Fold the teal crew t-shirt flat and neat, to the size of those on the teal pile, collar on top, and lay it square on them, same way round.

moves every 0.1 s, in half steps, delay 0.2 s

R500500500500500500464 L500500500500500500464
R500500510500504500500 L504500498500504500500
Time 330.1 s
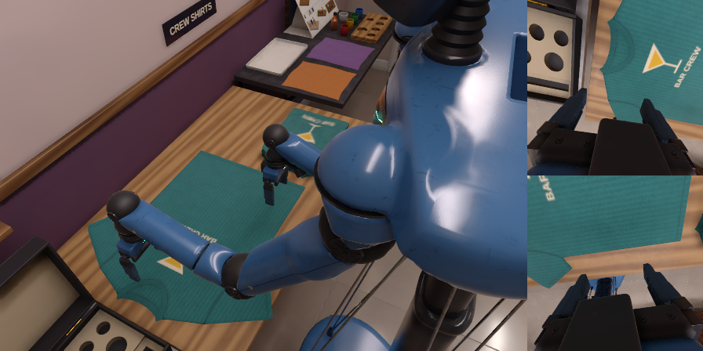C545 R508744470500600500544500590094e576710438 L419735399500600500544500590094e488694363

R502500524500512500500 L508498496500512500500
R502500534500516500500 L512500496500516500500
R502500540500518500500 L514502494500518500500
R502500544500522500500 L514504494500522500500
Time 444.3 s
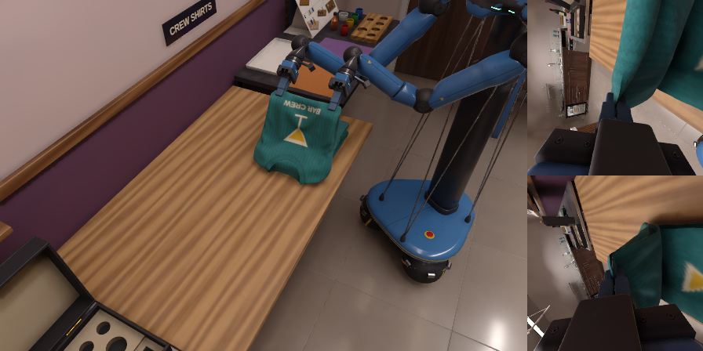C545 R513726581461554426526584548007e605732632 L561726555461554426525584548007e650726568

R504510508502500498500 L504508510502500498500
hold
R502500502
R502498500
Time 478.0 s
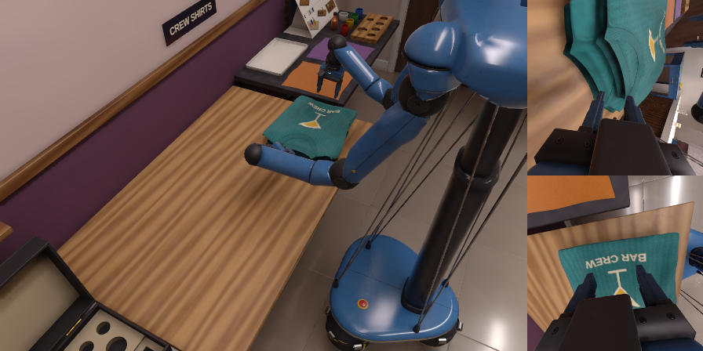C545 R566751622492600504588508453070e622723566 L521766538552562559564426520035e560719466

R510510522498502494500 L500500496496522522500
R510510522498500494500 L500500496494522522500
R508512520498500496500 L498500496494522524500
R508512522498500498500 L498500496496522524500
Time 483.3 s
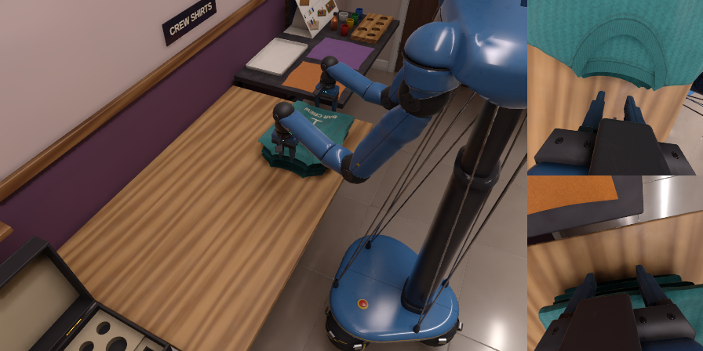C545 R567777628500600500588500452070e620722568 L519766538506599513589501455042e570721473

R500460496 L510502518494498504500
R500454494 L510504516492498504500
R500452492 L510504516492500504500
R498452490 L508504514492498504500
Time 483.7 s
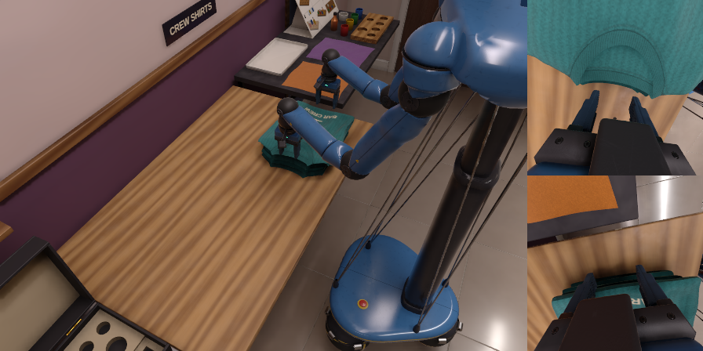C545 R567769628500600500588500452070e620721569 L522767542503600508589500455053e570720476

R498460488500500502500 L506506512492498504500
R498466488502500504500 L506508510492500504500
R496472484502500504500 L506510510494500502500
R494474480502498506500 L504514508
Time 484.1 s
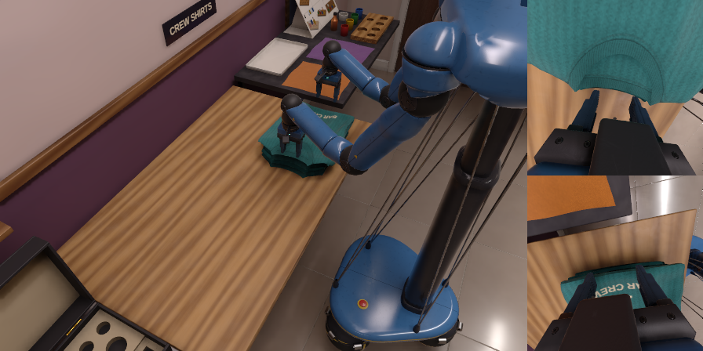C545 R567759626499600501588502452070e620721569 L523768545500600501590500456053e570719480

R494476476504498508500 L504518508
R494478474504500508500 L504520506
R492482470504500506500 L502516504
R492484470504498506500 L502514500
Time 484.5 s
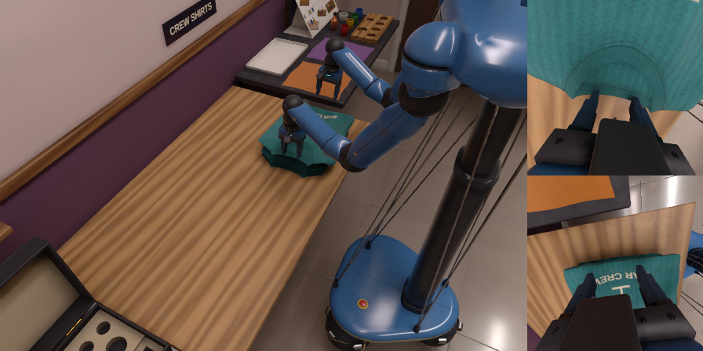C545 R566754622494600504588507453070e621722566 L524772547500600500590500456053e570718482

R494488468502498506500 L500510500
R492490470502498506500 L500510500
R492492470502500506500 L500508500
R494494472502500506500 L500508498
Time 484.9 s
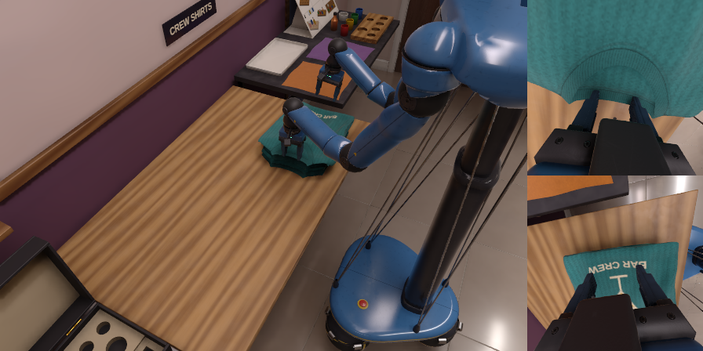C545 R564750615489599506588513454070e624724562 L524775548500600500590500456053e570718482

R494498476 L500510498
R494500480502498502500 L500512500
R494500488
hold
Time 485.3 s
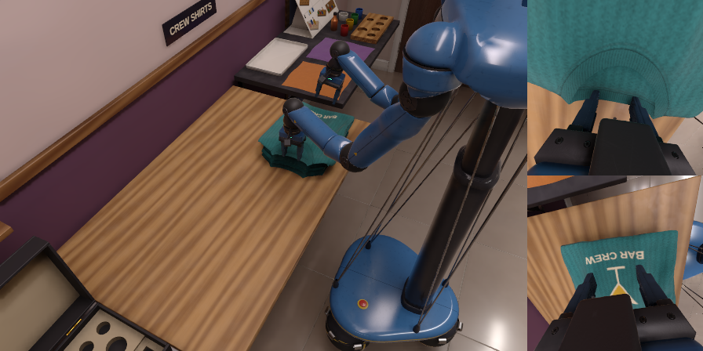C545 R563749609485599508588517455070e626725558 L524775548500600500590500456053e570717482

R498500502
hold
hold
hold
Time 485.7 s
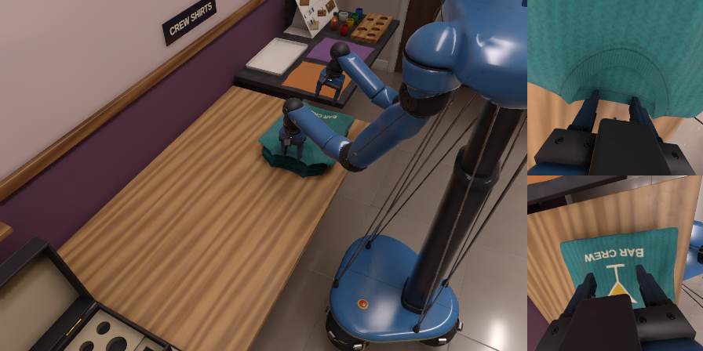C545 R562749608485598508588517455070e627725557 L524775548500600500590500456053e570717482

R496502502
hold
R496502502
hold
hold
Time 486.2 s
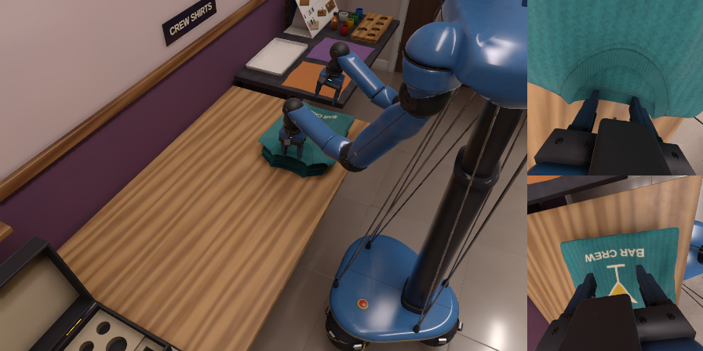C545 R562749608485598508588517455070e626725557 L524775548500600500590500456053e570717482

hold
L500508498500500500490
L500504498500500500490
L500504500500500500490
hold
R500500500
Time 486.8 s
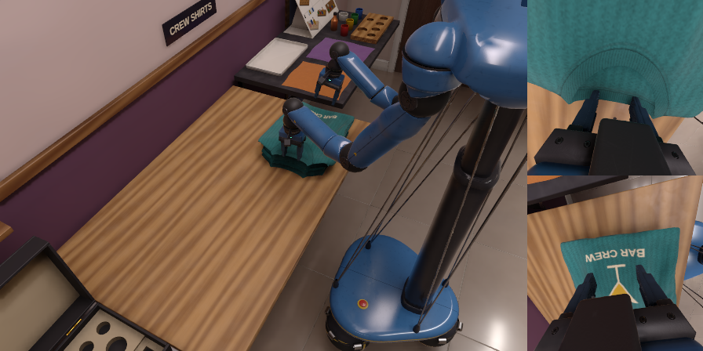C545 R562750608485598508588517455070e626725557 L524775548500600500590500456053e570718482

L502504498500500500497
hold
hold
hold
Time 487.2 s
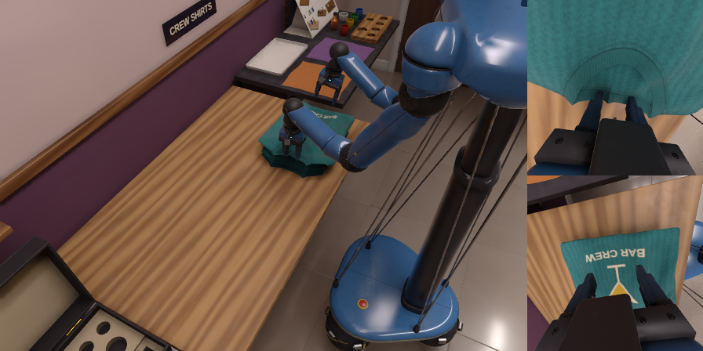C545 R562750608485598508588517455070e626725557 L524775548500600500590500456041e570718482

L500504498500500500490
hold
L500504498500500500497
hold
hold
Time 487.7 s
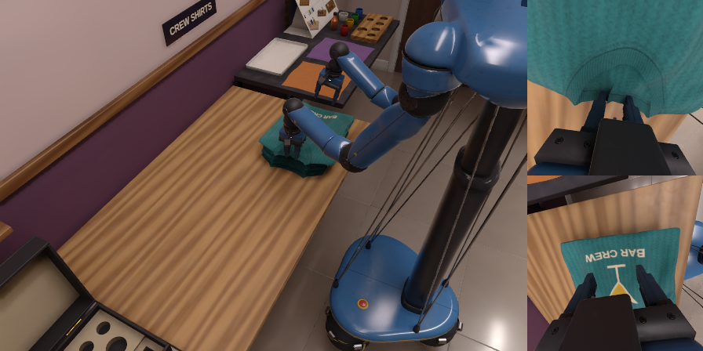C545 R562750608485598508588517455070e626725557 L524775548500600500590500456029e570718482

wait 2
L500504500500500500490
hold
L500504498500500500497
hold
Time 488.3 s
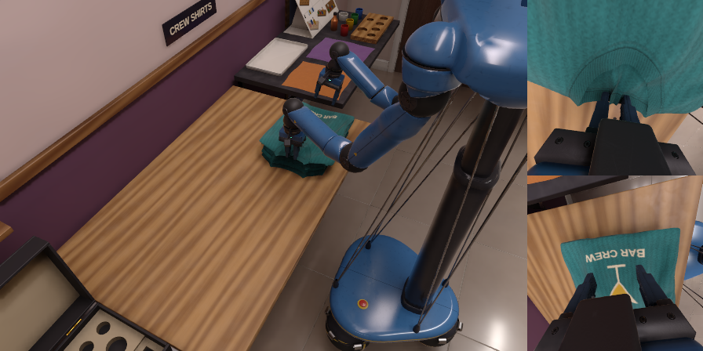C545 R562750608485598508588517455070e626725557 L524775548500600500590500456019e570718482

hold
hold
hold
L500504498498500500491
L500504500498500500491
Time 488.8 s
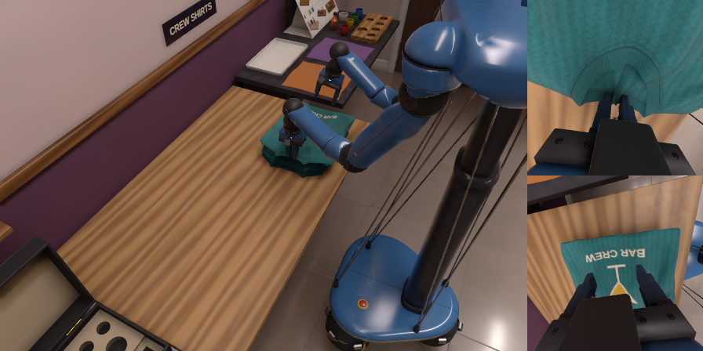C545 R562750608485598508588517455070e626725557 L524775548500600501590500456017e570718482

L500504500500500500495
hold
hold
hold
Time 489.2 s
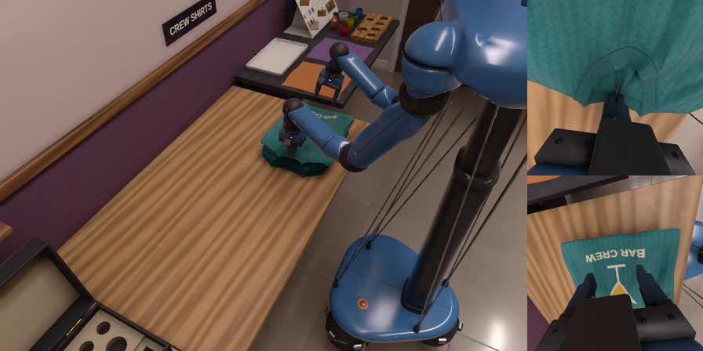C545 R562750608485598508588517455070e626725557 L524775548500600500590500456003e570718482

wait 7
L500492496
L498480494
L496470494
L496466492
L496468488
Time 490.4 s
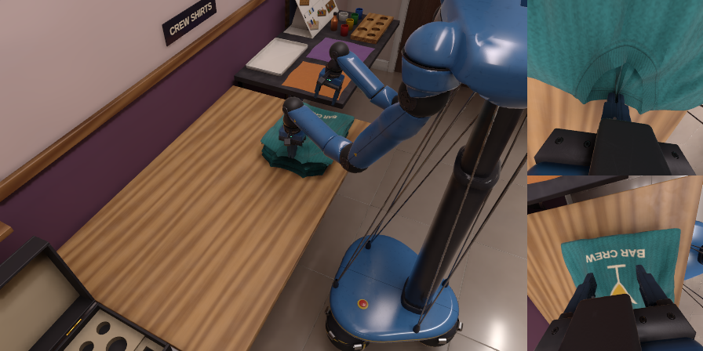C545 R562750608485599508588517455070e626725557 L524773547500600500590500456003e570718481

L494472484
L488472478
L484474472
L482476466
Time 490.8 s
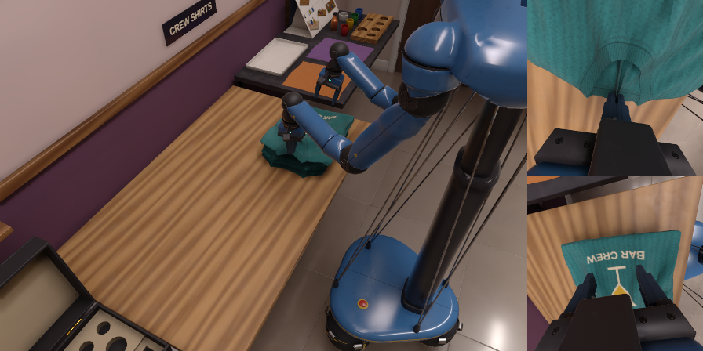C545 R562750608485599508588517455070e626725557 L523766545500600500590500456003e570718480

L478476458
L476478454
L474482450
L472488450
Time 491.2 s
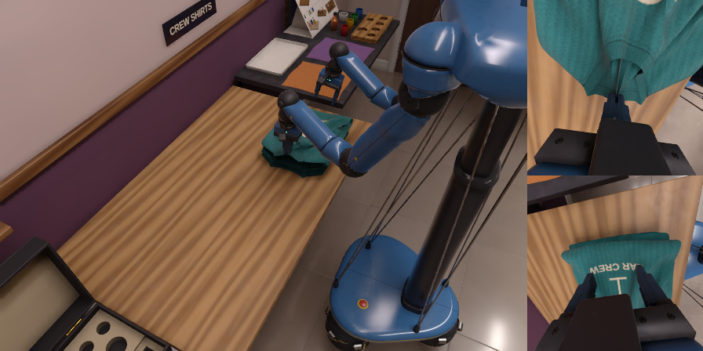C545 R562750608485599508588517455070e626725557 L519760537500600500590500456003e569719477

L472494450
L474496452
L474498452
L474500452
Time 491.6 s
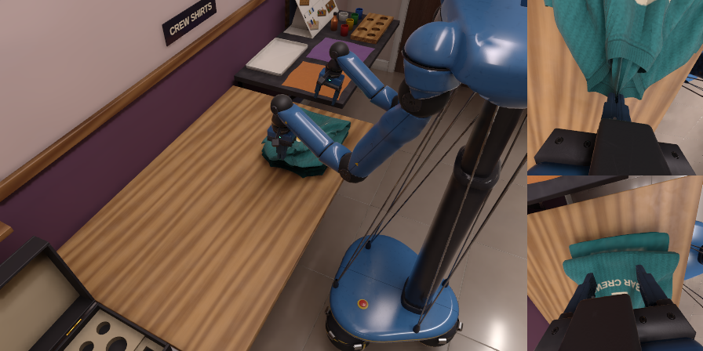C545 R562750608485599508588517455070e626725557 L513757526500600500590500456003e568720472

L476502454
L476502454
L476502456
L476504458
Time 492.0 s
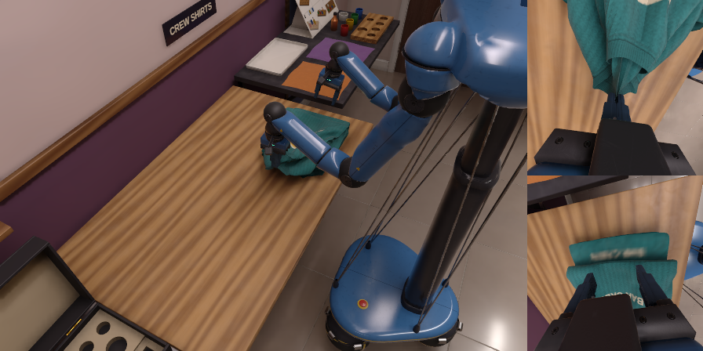C545 R562750608485599508588517455070e626725557 L507757516500600500590500456003e567721468

L478506460
L480506462
L480506464
L482506466
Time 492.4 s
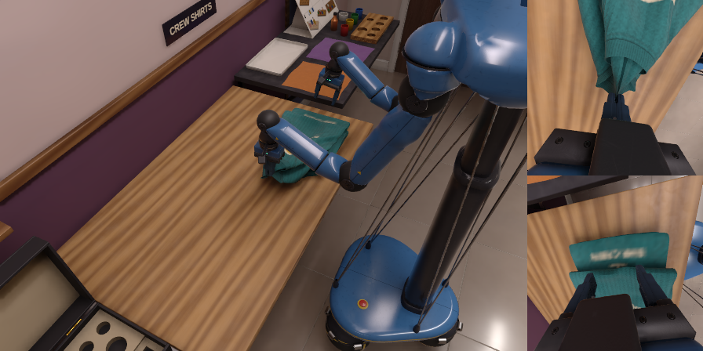C545 R562750608485599508588517455070e626725557 L502758506500600500590500456003e566722465

L484508468
L486508472
L488506478
L494504486
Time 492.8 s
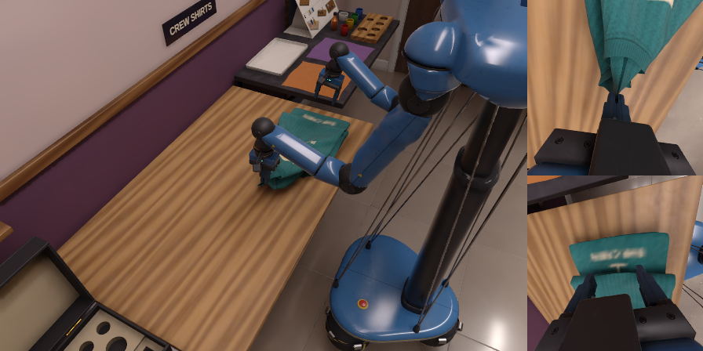C545 R562750608485599508588517455070e626725557 L498760499500600500590500456003e566722462

hold
hold
hold
L500498500
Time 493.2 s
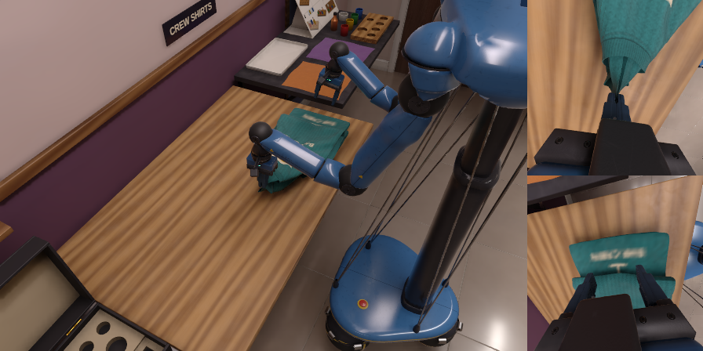C545 R562750608485599508588517455070e626725557 L496761495500600500590500456003e566722461

hold
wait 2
L498508498
L498518496
L498524496
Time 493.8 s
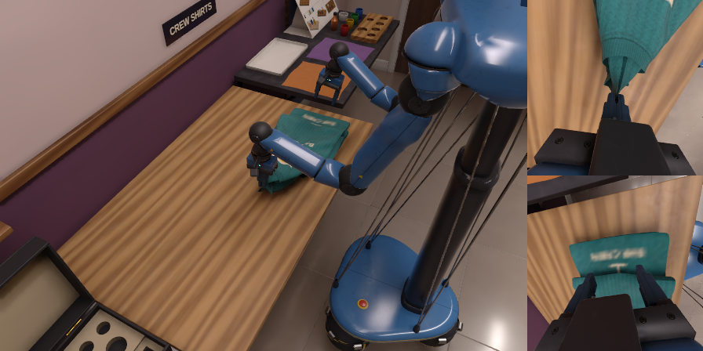C545 R562750608485599508588517455070e626725557 L496761496500600500590500456003e565722461

L496526494
L496530492
L494532492
L494536490
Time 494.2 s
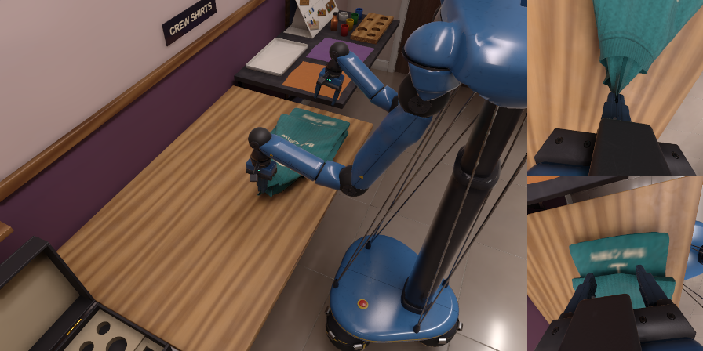C545 R562750608485599508588517455070e626725557 L495767494500600500590500456003e566722461

L494536490
L494536490
L494536488
L494536488
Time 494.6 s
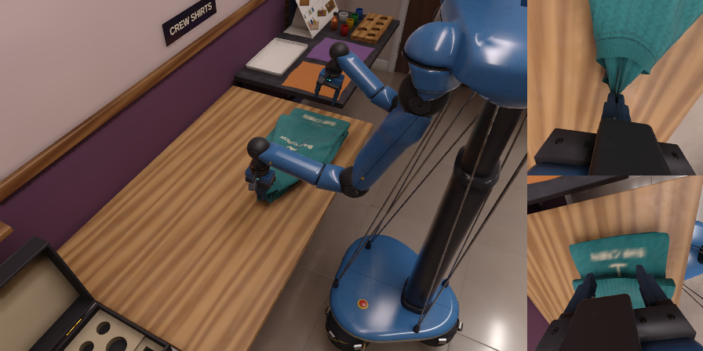C545 R562750608485599508588517455070e626725557 L494775492500600500590500456003e566723460

L494532488
L494528488
L494526490
L496524492
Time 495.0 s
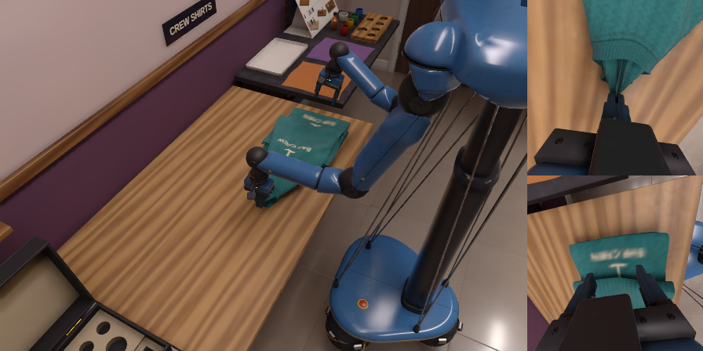C545 R562750608485599508588517455070e626725557 L492783490500600500590500456003e566723459

L496518492
L498510494
hold
hold
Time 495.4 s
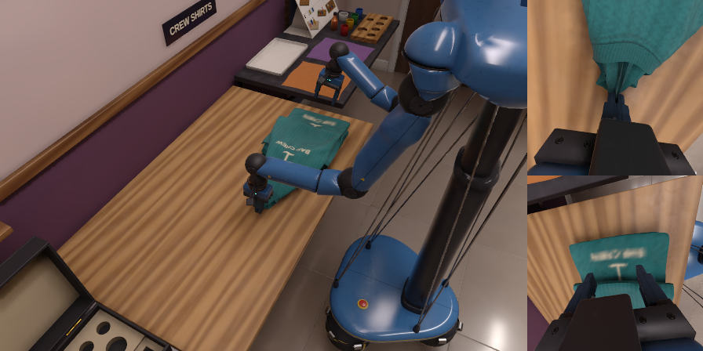C545 R562750608485599508588517455070e626725557 L491787488500600500590500456003e566723459

hold
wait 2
L494498490
L490498480
L488498474
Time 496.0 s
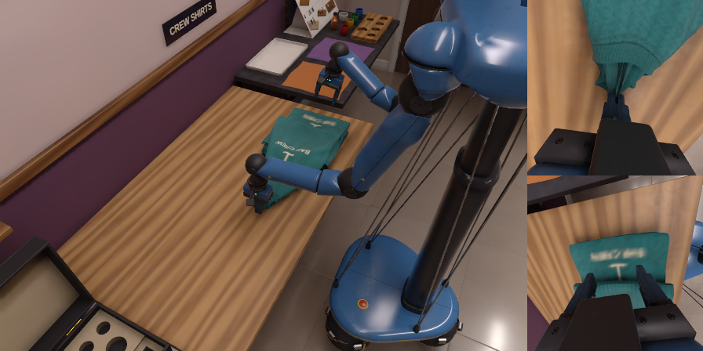C545 R562750608485599508588517455070e626725557 L491787488500600500590500456003e566723459

L486498472
L484498468
L482498466
L480498464
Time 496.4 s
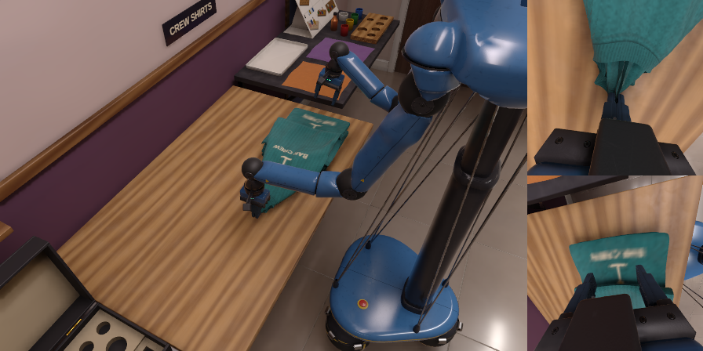C545 R562750608485599508588517455070e626725557 L488787482500600500590500456003e564722457

L480498460
L480498458
L478498456
L476498454
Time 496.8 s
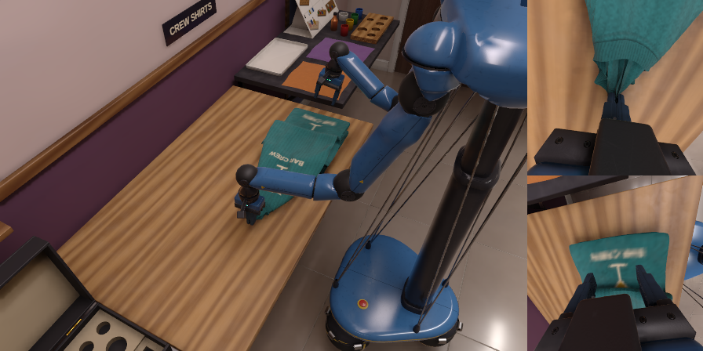C545 R562750608485599508588517455070e626725557 L484787474500600500590500456003e562722455

L476498454
L476498452
L476498452
L476500452
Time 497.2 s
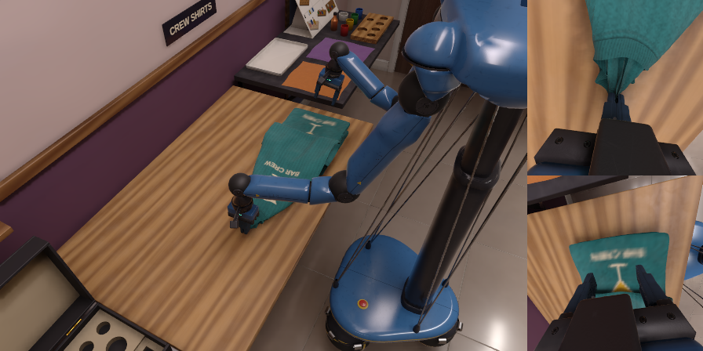C545 R562750608485599508588517455070e626725557 L479786463500600500590500456003e558720453

L476500452
L476500452
L476500452
L478500454
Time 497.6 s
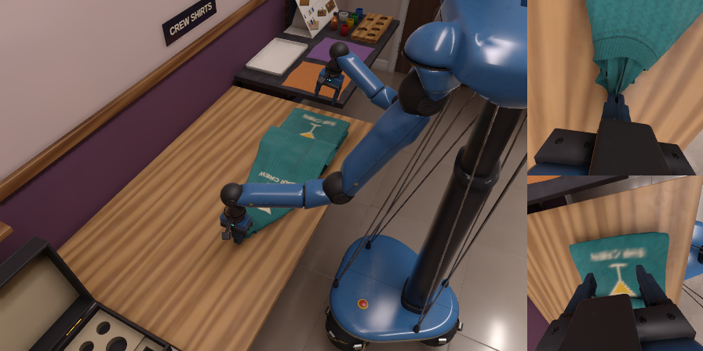C545 R562750608485599508588517455070e626725557 L473787453500600500590500456003e553718450

L478500456
L480500458
L480500458
L482502462
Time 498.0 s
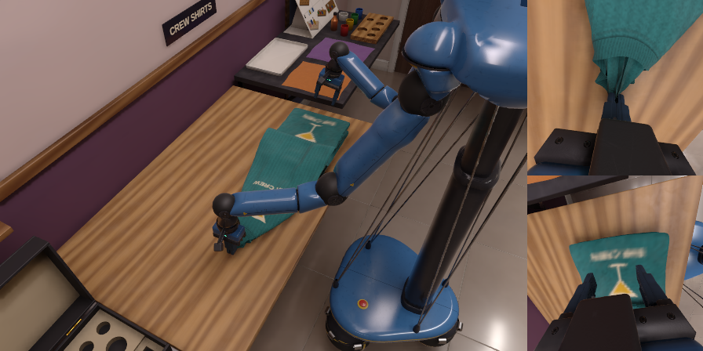C545 R562750608485599508588517455070e626725557 L468787443500600500590500456003e548715446

L482500464
L484500468
L484500470
L488502474
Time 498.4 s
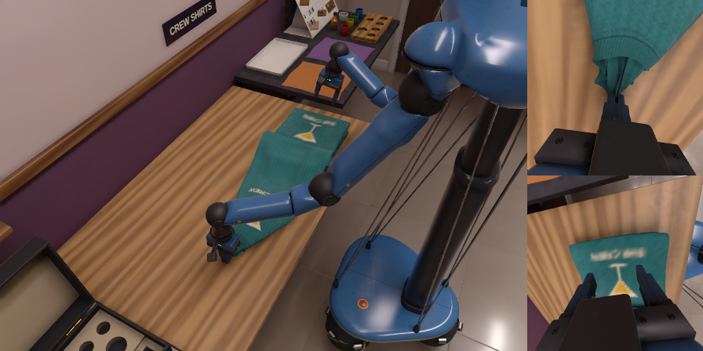C545 R562750608485599508588517455070e626725557 L464787434500600500590500456003e542712443

L490500478
L494500488
hold
hold
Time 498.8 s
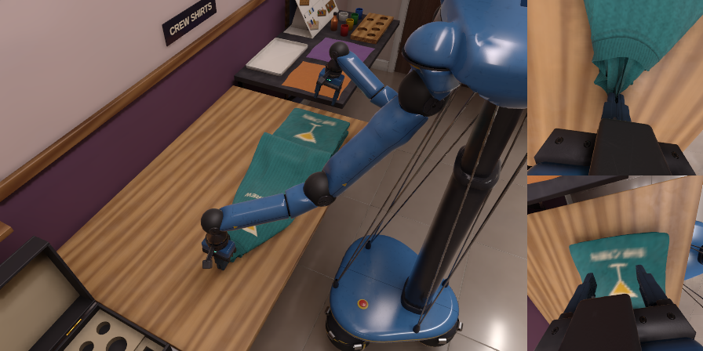C545 R562750608485599508588517455070e626725557 L461787429500600500590500456003e538709440

hold
hold
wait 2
R500502500500494500500 L500500498500500500540
R498504500500488498500 L500498498500500500540
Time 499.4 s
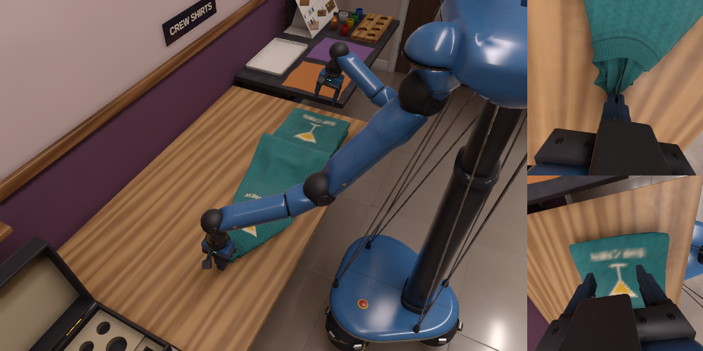C545 R562750608485599508588517455070e626725557 L461788429500600500590500456003e538708440

R496504502500486498500 L500498500500500500540
R496504502500484498500 L500496500500500500540
R496506500500482498500 L500480500500500500540
R496506500500480498500 L500460502500500500540
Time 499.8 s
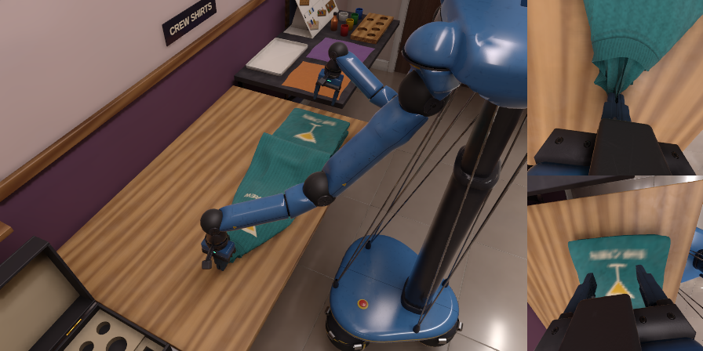C545 R561751608485599507592516463070e626725558 L461787429500600500590500456007e538708440

R496506502500480496500 L502450504500500500540
R496506502502478496500 L504446504500500500527
R496508500502476496500 L504454504
R494508500500476496500 L502462506500498500500
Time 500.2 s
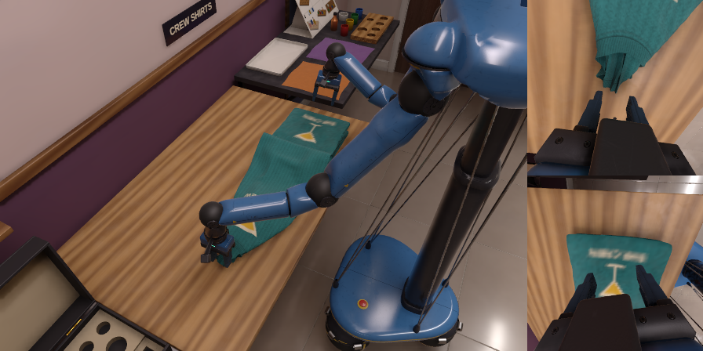C545 R560752609487599505596514478070e625725559 L462778429500600500590500456043e540710440

R494508502500476496500 L504468512500496500500
R494506502500474496500 L508472518500492500500
R494506502500474496500 L514476526500490498500
R494508500500472496500 L518476534500490498500
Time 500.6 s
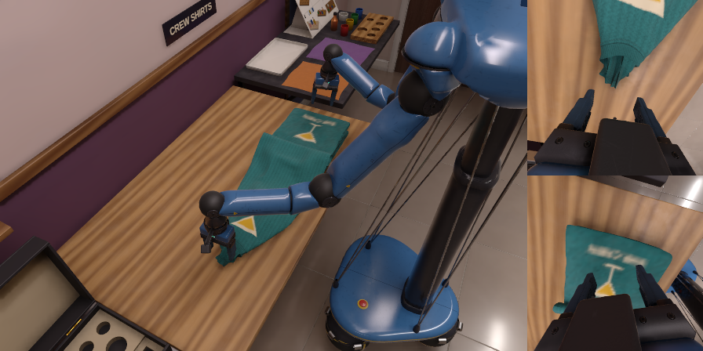C545 R559754609489599503599511497070e623724560 L462770432499600500591501458070e542711441

R494508500502472496500 L520476544500492500500
R494506502502472496500 L526476552500490500500
R492504502500470496500 L530478560502490500500
R492506502500468496500 L532480566502490500500
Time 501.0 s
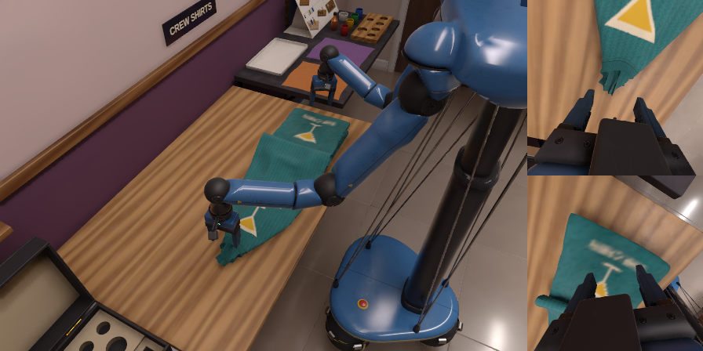C545 R557756609492600502598507518070e621724561 L467765440500600500594500465070e546714444

R492506502500468496500 L534482572500490498500
R492504502500468496500 L538484578500490498500
R492502502502468494500 L540486582500488500500
R492502500502468494500 L540486582500488500500
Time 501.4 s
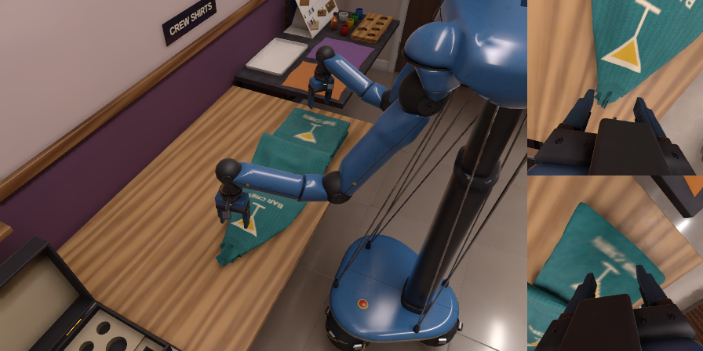C545 R556757609495600500591504542070e619723562 L474760455500600500596500473070e552717449

R492502500500468496500 L538488580502488498500
R492500502500468496500 L538490578502488498500
R492500502500468498500 L536494574500488500500
R492500502500466500500 L534494570500488500500
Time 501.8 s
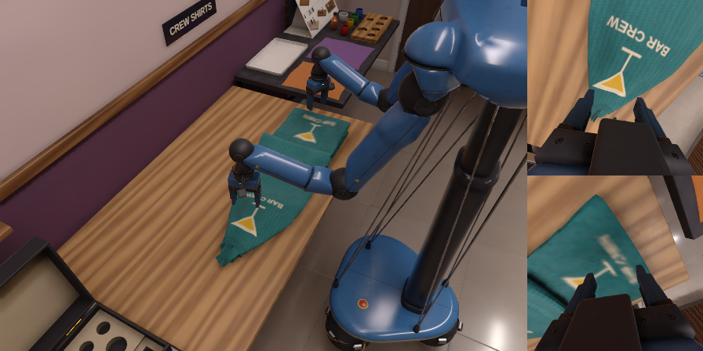C545 R554758610499600500578501563070e616722564 L483757474500600500598500482070e557720455

R490500502500466500500 L534492570502488500500
R488498500502466500500 L534492570502488500500
R490498500502466500500 L534494570500488498500
R490500500500468500500 L534496568500490498500
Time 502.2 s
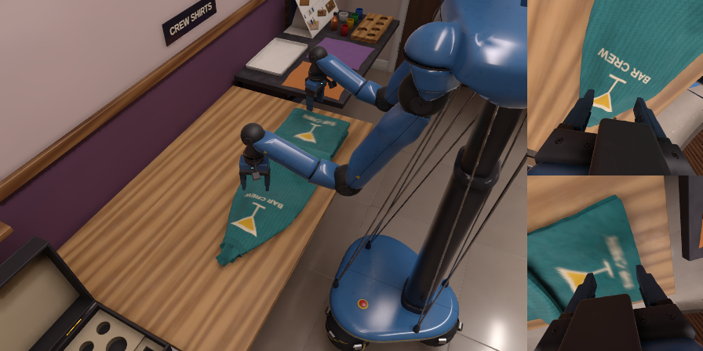C545 R551758610500600500559500581070e614721565 L491756490499600500600501492070e561721460

R488500500500468500500 L532496568502490500500
R490498500500468500500 L532494568502488500500
R490498502500470500500 L532494568500488500500
R490498502500470500500 L532496566500490500500
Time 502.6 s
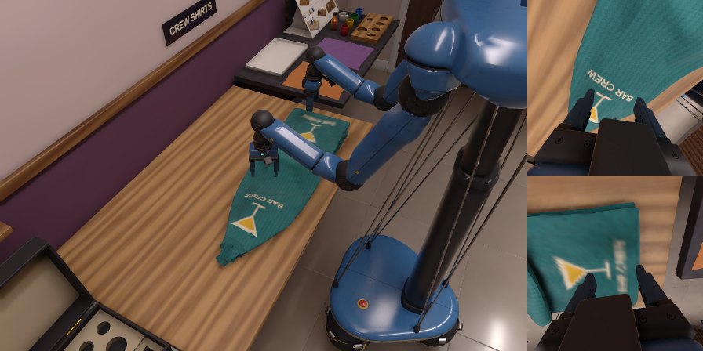C545 R549758610500600500536500593070e612720565 L498755505500600500600500500070e563721465

R490498500500470500500 L530496564502490500500
R490498500500472500500 L530496562502490498500
R490500500500472500500 L530496560500490498500
R492500500500472500500 L528496558500490500500
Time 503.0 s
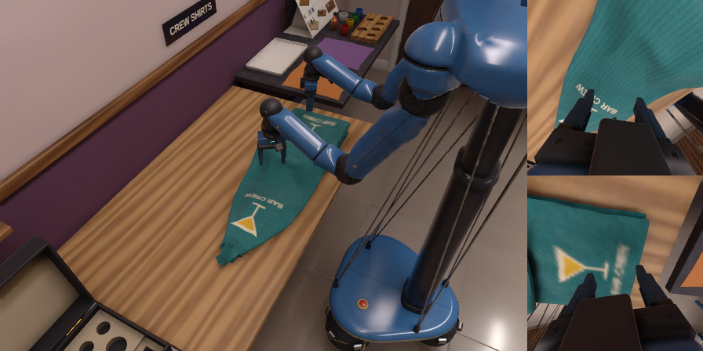C545 R547757611500600500513500599070e610719566 L505754520500600500600500509070e564720471

R492498500500474500500 L526498556500490500500
R490496498500476500500 L526498556502492500500
R492498498500478500500 L526498554502492500500
R492498500500478500500 L524498548500492500500
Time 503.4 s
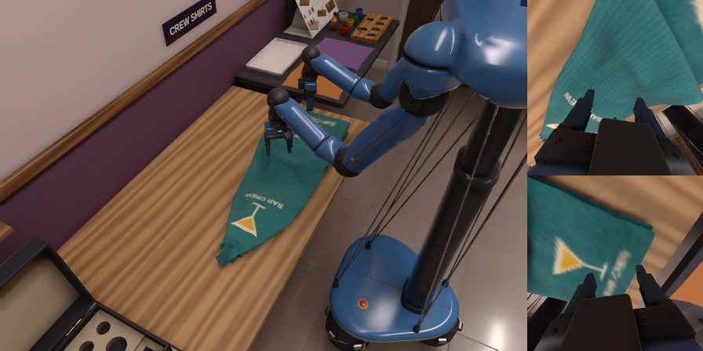C545 R545757611500600500492500600070e609718567 L511754533500600499599500517070e565718477

R492498500500478500500 L522498546500492500500
R494498500500480500500 L522498544500492500500
R494498500500482500500 L520498540502494500500
R494498500500482502500 L518498538502494500500
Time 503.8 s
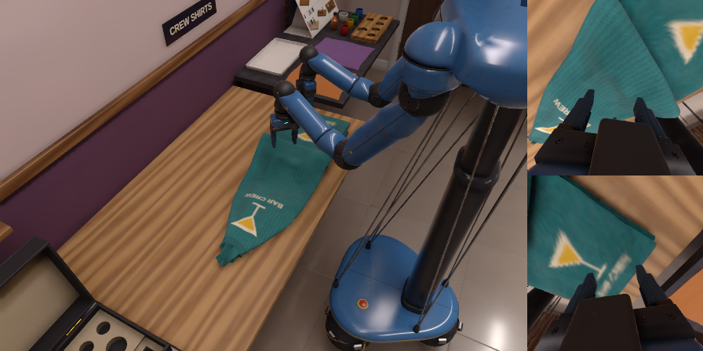C545 R543757610500600500475500597070e607717567 L517753544500600499597500523070e565716483

R494498500500484502500 L516500534500494500500
R494498500500486500500 L514498530500496500500
L508498518
L504500506
